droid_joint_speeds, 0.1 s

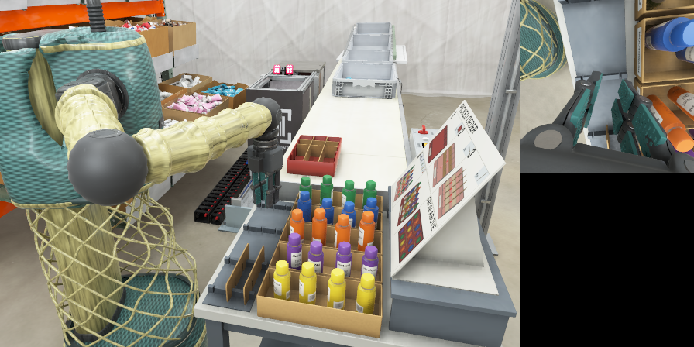R joints 98 69 78 134 -91 -85 12, 530 -281 115, 0 0 -100, 79 -61 0, 26. Torso joints 573. Base. Camera 522 -1269 631, -1 91 -41, 100 0 -2

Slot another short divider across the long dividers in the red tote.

[0.09, 0.62, -0.13, 0.09, -0.10, 0.04, -1.05, 0.77, 0.010, 0.000, 0.000, 0.00]
